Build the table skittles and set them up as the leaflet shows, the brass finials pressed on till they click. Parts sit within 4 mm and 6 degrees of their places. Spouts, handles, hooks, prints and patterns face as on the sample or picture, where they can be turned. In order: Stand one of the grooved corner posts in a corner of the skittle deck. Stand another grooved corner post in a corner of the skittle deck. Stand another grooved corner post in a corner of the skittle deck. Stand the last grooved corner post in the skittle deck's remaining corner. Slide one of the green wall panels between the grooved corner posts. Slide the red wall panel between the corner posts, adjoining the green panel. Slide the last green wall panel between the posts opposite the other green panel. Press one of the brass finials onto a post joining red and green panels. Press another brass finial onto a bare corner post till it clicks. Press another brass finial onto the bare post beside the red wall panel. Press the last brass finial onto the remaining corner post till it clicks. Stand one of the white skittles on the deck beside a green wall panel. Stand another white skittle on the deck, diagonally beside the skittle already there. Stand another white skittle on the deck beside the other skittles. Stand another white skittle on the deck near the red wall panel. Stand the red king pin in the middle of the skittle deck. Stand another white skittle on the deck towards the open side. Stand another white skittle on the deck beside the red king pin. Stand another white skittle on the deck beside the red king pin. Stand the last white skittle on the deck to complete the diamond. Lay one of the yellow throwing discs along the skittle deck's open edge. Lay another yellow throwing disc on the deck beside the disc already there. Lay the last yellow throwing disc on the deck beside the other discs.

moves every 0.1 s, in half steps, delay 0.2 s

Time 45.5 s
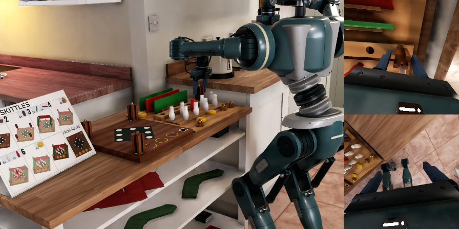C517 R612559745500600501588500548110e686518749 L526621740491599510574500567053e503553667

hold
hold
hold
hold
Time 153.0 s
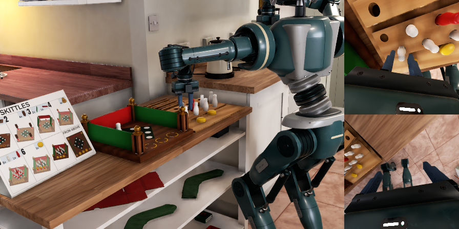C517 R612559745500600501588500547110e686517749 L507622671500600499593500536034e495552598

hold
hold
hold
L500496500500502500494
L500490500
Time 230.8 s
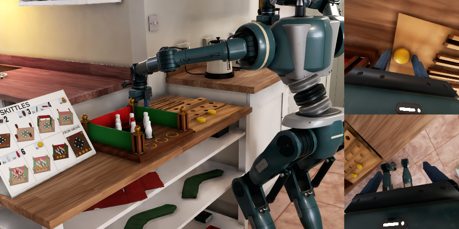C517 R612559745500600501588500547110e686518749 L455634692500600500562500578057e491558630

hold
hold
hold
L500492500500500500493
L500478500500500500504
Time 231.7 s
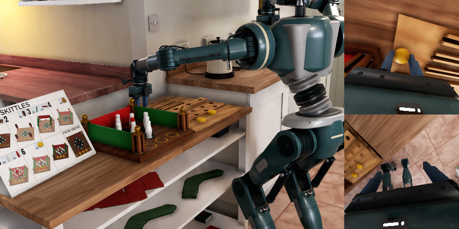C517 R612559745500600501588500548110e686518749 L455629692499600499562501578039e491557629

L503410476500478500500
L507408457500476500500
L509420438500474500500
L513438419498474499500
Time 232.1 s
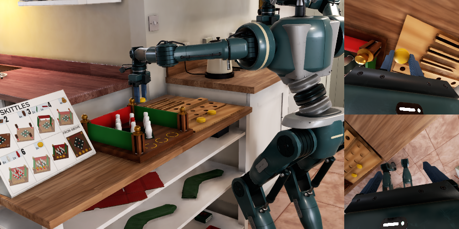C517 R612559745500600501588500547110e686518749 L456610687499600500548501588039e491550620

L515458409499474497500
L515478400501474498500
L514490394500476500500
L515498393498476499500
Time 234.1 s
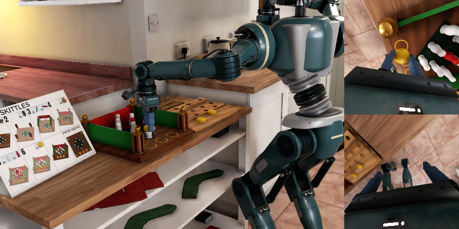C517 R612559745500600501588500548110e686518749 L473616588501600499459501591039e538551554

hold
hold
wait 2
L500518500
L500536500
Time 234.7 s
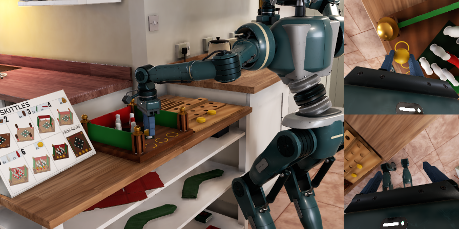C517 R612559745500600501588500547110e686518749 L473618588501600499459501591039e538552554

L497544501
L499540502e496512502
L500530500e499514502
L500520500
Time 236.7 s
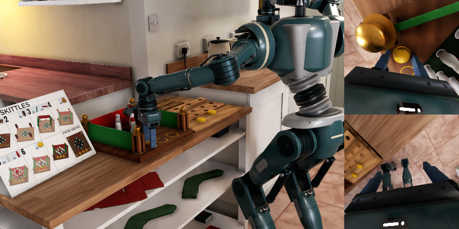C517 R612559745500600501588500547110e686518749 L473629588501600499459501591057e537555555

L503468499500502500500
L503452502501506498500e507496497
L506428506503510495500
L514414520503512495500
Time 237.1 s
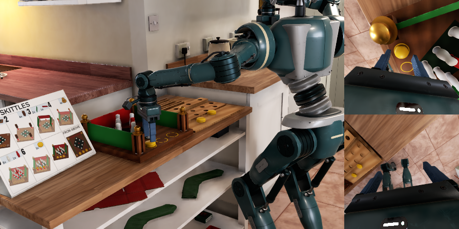C517 R612559745500600501588500547110e686518749 L473621588501600499460501592057e538553554

L527414537501514494500e495482501
L541434557502516492500e495488501
L553468576502516492500e487498506
L558492586502514492500e480500509
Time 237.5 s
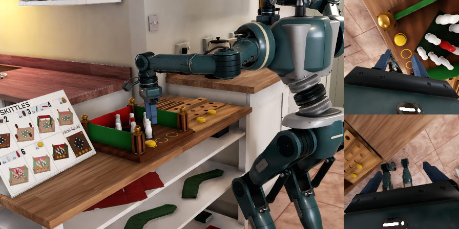C517 R612559745500600501588500547110e685518749 L477603594505600501469501595057e538549554

L561500590502514492500e474502512
L562500588500514493500e467500516
L562500588500514493500e460500520
L561500590502516492500e450498529
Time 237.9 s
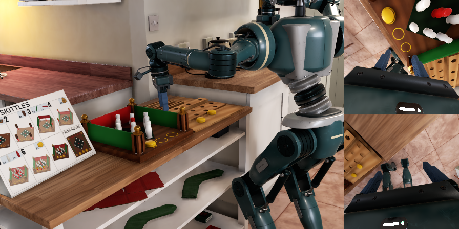C517 R612559745500600501588500547110e685518749 L488601611510600502479501598057e534549555

L559500589502516492500e446500535
L562500588502514492500e439502548
L562500588502514492500e435498554
L560500587501514494500e431498568
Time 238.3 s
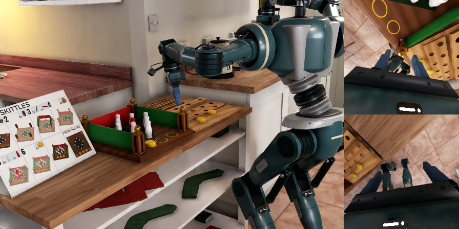C517 R612558745500600501588500548110e685518749 L503600633515599500492501600057e520549564

L559500589500514493500
L558508586501514491500
L555526579502514492500
L544550563501514494500
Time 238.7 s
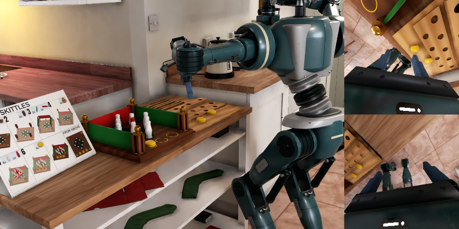C517 R612559745500600501588500547110e686518749 L515601650520598498501501600057e508548576

L528574540500514493500
L512574519500510496500
L503554507501506498500
L500530500
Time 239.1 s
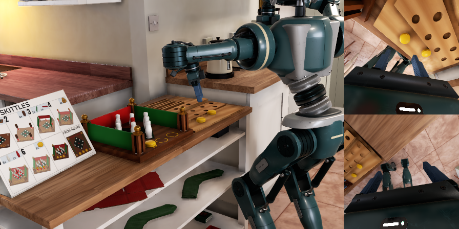C517 R612559745500600501588500548110e686518749 L525613664526597495513501599057e497549594

hold
hold
hold
hold
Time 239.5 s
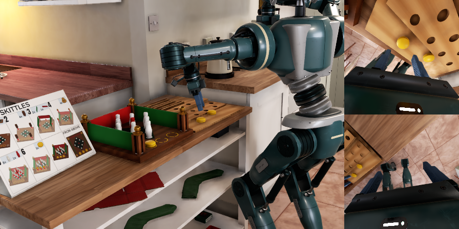C517 R612559745500600501588500548110e686518749 L525619665526596495515501599057e496550595

hold
L500522500
L500544500
L500552500
L500550500
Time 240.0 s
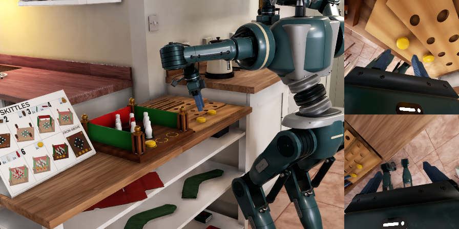C517 R612559745500600501588500547110e686518749 L525622665526597495515501599057e496550596

L500538500
L499524502
L500512500
hold
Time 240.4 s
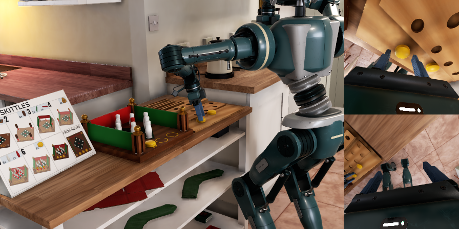C517 R612559745500600501588500547110e686518749 L525631664526596495515501599057e495552599

hold
L500500500
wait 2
L500500500500500500477
hold
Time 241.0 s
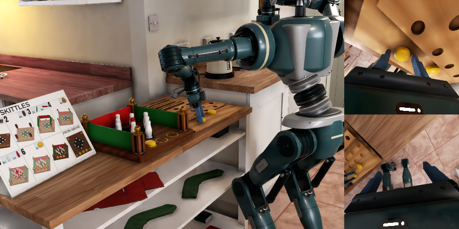C517 R612559745500600501588500547110e686518749 L525633664526597495515501599057e495552599

hold
hold
hold
hold
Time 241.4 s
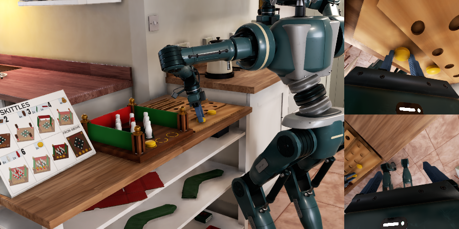C517 R612559745500600501588500547110e686518749 L525633664526597495515501599039e495552599

L500492500500500500493
L500480500500500500504
L499470497
L493468491
L486456480
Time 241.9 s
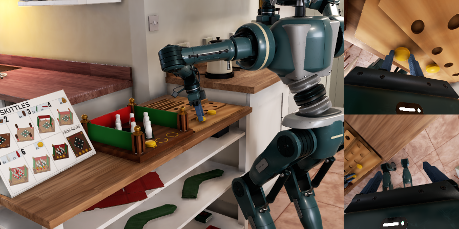C517 R612559745500600501588500548110e686518749 L525630664526597495515501599039e496551597

L478436466500498500500
L469422454
L464420444498498499500e542492425
Re501496498 L458428433498498499500e550500425
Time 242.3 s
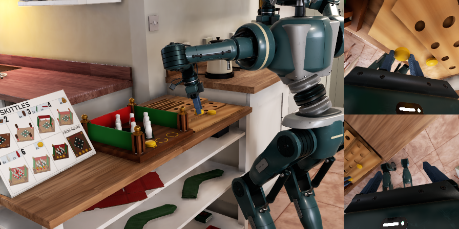C517 R612559745500600501588500548110e686518749 L521618659525597496514500599039e501548586

L451438426e554504430
L447452422500498500500
L448468420
L453480430
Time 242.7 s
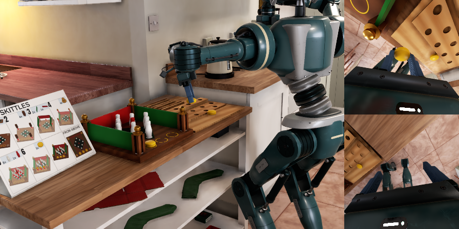C517 R612559744500600501588500548110e686517749 L511603644526597497513500599039e513548570

L467490450
L477498465
L480500472
L474504461500498500500e518504485
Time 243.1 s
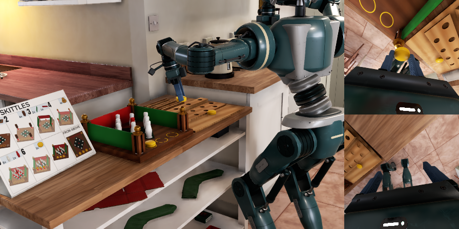C517 R612559744500600501588500548110e686517749 L503599631526597497512500599039e520547565

L460510441
L449522425500498500500e531482479
L445534421
L449548425499498502500
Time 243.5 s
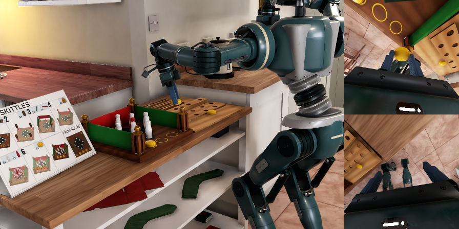C517 R612559745500600501588500547110e686518749 L497600622526596497511500599039e524548561

L458564438
L468564456499498502500
L482548475
L493528489e497510501
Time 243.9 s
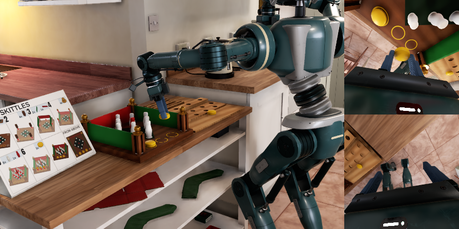C517 R612559744500600501588500548110e686518749 L485612604526596497510500600039e528545559

hold
hold
hold
hold
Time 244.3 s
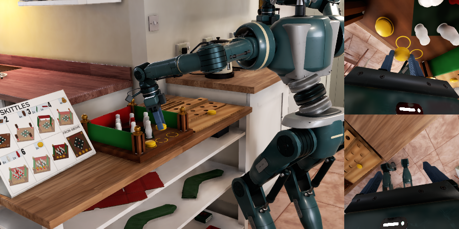C517 R612559744500600501588500548110e686517749 L484617602526597497509501600039e528546559

L500500500
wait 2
L500518500
L500536500
L500542500
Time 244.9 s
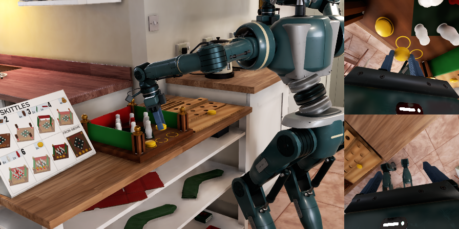C517 R612559745500600501588500547110e686517749 L484618602525597497509500600039e528546559

L500540500
L500532500
L500522500
L500510500
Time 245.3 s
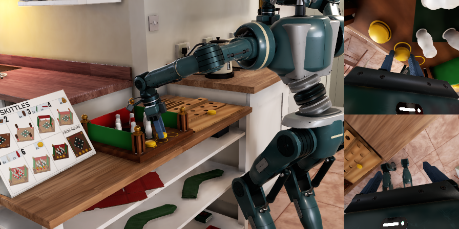C517 R612559745500600501588500548110e686517749 L484627602526597497510501600039e525546560

hold
hold
L500500500500500500518
hold
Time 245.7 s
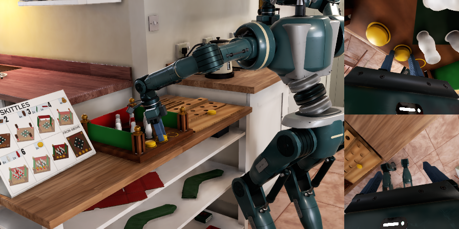C517 R612559745500600501588500548110e686517749 L484629602526597497509501600039e525547561

hold
hold
L500496500
L500492500
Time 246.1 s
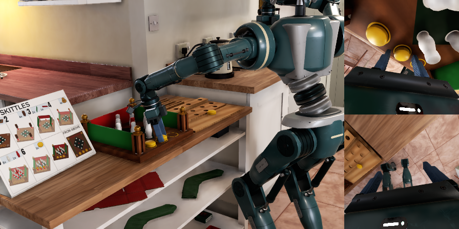C517 R612559745500600501588500548110e686517749 L484629601526597497510501600057e525547561

L500484500e508504495
L500476500
L502470504500502500500
L504470509
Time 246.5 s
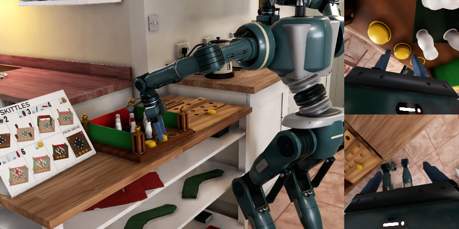C517 R612559745500600501588500547110e686518749 L484625602525597497509501600057e526547560

L507460523499506497500
L516442540499510497500
L523432555499514497500e484502511
L529434569500516496500
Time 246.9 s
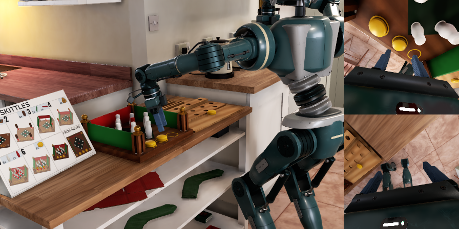C517 R612559745500600501588500547110e686518749 L485618605526596496513501599057e526546560

L534444581500514496500
L539458586498514496500
L542470590498514496500
L545482592500514496500e447512550
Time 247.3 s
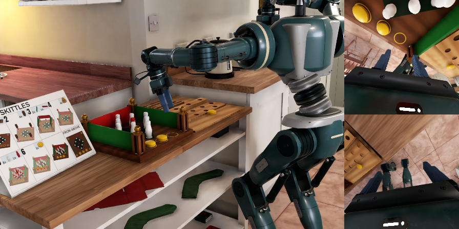C517 R612559745500600501588500548110e686517749 L493603624528596492525501597057e518545566

L550492592500516496500
L552496592499516497500
L553498590499514497500
L554500588500514496500
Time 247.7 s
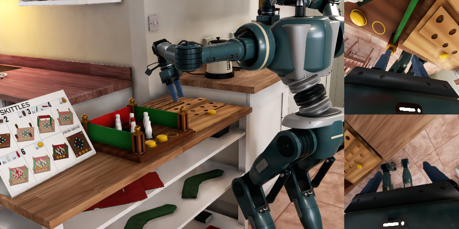C517 R612559745500600501588500547110e686517749 L502601642529595488535501594057e509547575

L558500586500514496500
L561502585499514497500
L564506585499514497500
L565512583499514497500
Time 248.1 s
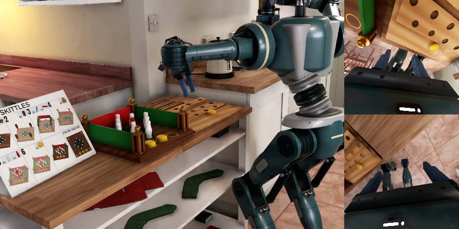C517 R612559745500600501588500548110e686517749 L514600662530594484545501589057e498548593

L565522578499514497500
L563534575500514496500e490508603
L557548564498514496500e498516594
L548560552499514497500e505526582
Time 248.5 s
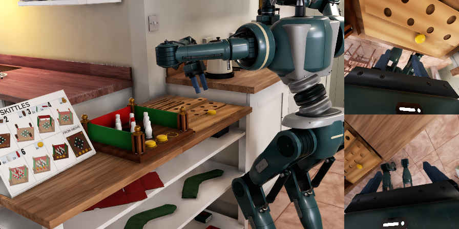C517 R612559745500600501588500548110e686517749 L530606682530593479556501583057e491551622

L536560538499510497500e506524557
L520546521
L508526510
L501510503
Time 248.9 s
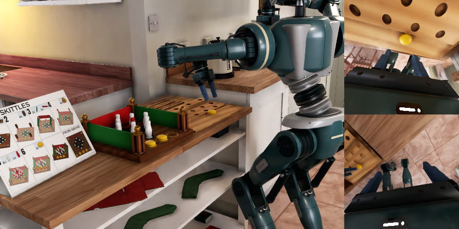C517 R612559745500600501588500547110e686518749 L538617690530592475562501578057e492556636

L500502500
hold
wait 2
L500522500
L500544500500502500500
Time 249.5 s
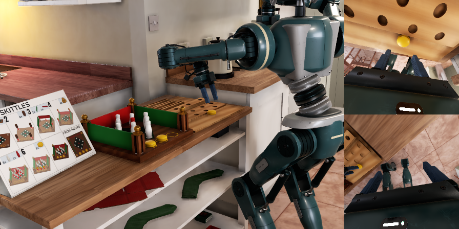C517 R612559745500600501588500548110e686517749 L538619691530592476562501578057e492556636

L501552498
L500550500
L500538500
L500524500
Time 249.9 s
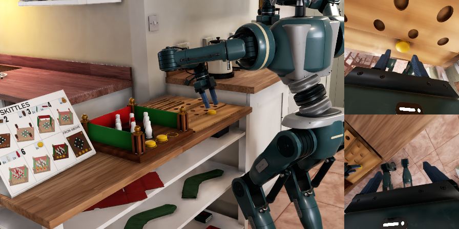C517 R612559745500600501588500548110e686517749 L539628691529592475563501578057e493561638

L500512500
L500504500
hold
hold
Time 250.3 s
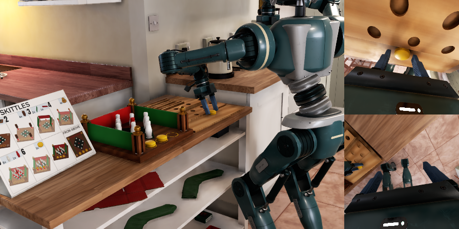C517 R612559745500600501588500548110e686517749 L539633690529592475563501578057e493562638

L500500500502500501477
hold
hold
hold
hold
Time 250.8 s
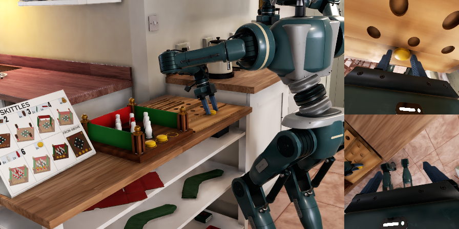C517 R612559745500600501588500548110e686517749 L539633690529593476563500578042e493562638

hold
L500492500500500500493
L500478500500500500504
L500470500500498500500
L500468500498496499500
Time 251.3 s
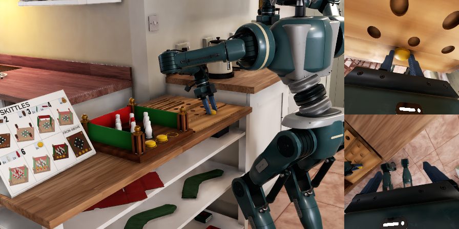C517 R612559745500600501588500548110e686517749 L539631690529593476563500578039e493561637

L498456499498494499500
L496432495500492500500
L490414489500490500500
L484406484500488500500
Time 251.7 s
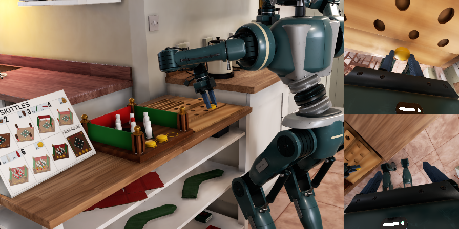C517 R612559745500600501588500548110e686517749 L538624691530592477560501580039e492559636

L474408473498486499500
L461416460498486499500
L452434448498488499500
L445454437500488500500
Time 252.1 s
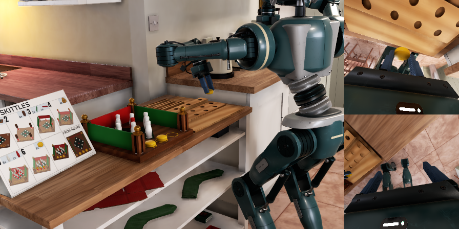C517 R612559745500600501588500548110e686518749 L534602686532593480551500586039e491550624

L438472428500486500500
L438488421498486499500
L440496418498488499500
L442500417499488502500
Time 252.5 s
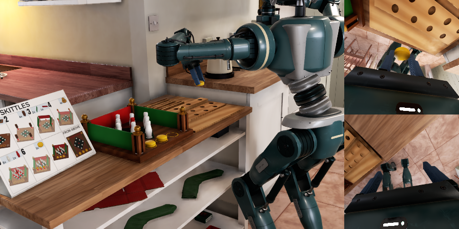C517 R612559745500600501588500548110e686518749 L523593673534593484543500590039e492548608

L445502416499486502500
L449500414500486500500e542498418
L453500411500488500500e546504423
L455502411500488500500
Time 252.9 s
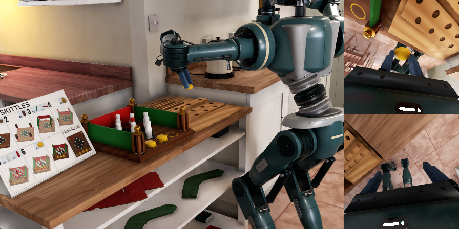C517 R612559745500600501588500548110e686518749 L509592652536592487533500595039e503547583

L458510410497486501500
L463522410497486501500e554472444
L469538416500488500500e551462454
L472556425500488500500e542474465
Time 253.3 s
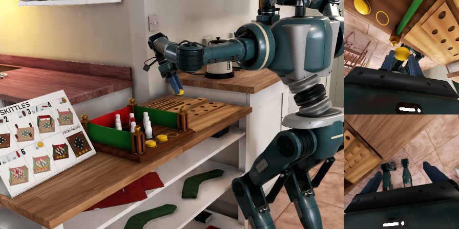C517 R612559745500600501588500547110e686518749 L499594632537592491523500597039e515545569

L480572444499486502500e528492477
L488582465499488502500e509498493
L492572482500492500500e501500498
L497550493500496500500e496504502
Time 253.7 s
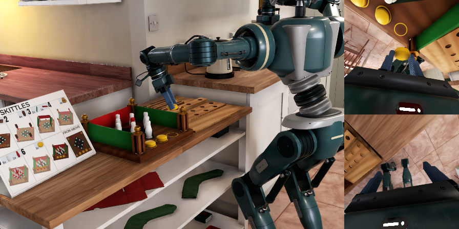C517 R612558744500600501588500548110e686517749 L494607617538592495513500599039e521542564

L498528499
hold
hold
hold
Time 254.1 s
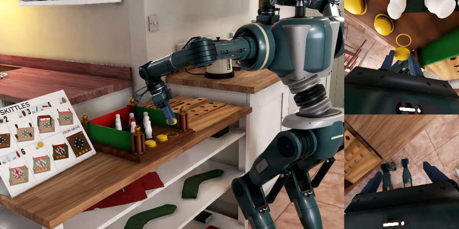C517 R612559745500600501588500547110e686518749 L494617615538592496510501599039e520542565

hold
hold
L502518501
L502536501
L503544499
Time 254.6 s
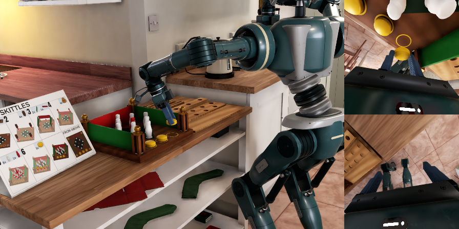C517 R612559745500600501588500548110e686518749 L494619616538592496510500599039e519542565

L500540500
L500530500
L500520500
L500510500
